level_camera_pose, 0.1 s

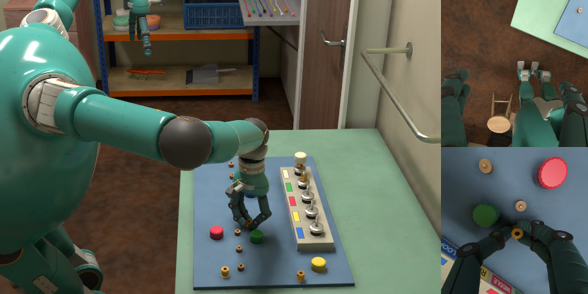R 68 850 1160, 0 100 -1, -79 1 61, 5, tips 0 -11 145, 12 12 146, -12 11 146. L -224 567 1618, 0 100 0, 33 0 -94, 126, tips 0 75 145, 12 -74 147, -12 -74 147. Base. Camera 880, 0 49 87, 100 0 0
R517712540500600499421501561005t500500500i500500500m500500500 L444642655500600500533500406126t500500500i500500500m500500500 B500500500

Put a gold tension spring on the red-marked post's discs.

R518710540501600499421501562000t500507497i500495498m500495498
